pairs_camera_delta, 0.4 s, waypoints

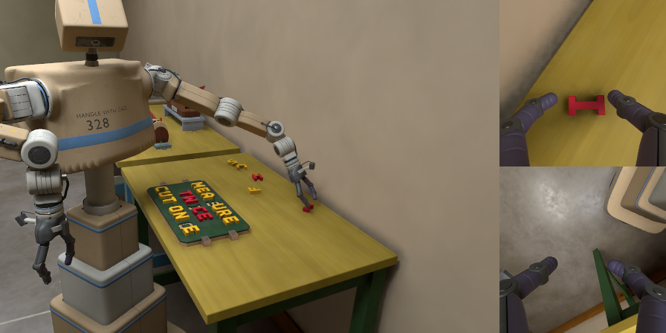R -464 247 967, -5 93 36, 21 -34 92, 59, tips 0 -38 146, 0 37 146. L 241 133 1584, 45 89 4, -49 29 -82, 59, tips 0 38 146, 0 -38 147. Base. Camera 701, 5 -93 -36

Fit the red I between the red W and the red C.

R: position x=+0 y=+0 z=+0 grip=+1 thumb thumb_x=+0 thumb_y=+0 thumb_z=+0 index index_x=+0 index_y=+1 index_z=+0 | L: position x=-6 y=+20 z=+3 rotation rx=+0.0 ry=+0.4 rz=+0.4 grip=-1 thumb thumb_x=+0 thumb_y=+0 thumb_z=+0 index index_x=+0 index_y=+0 index_z=+0
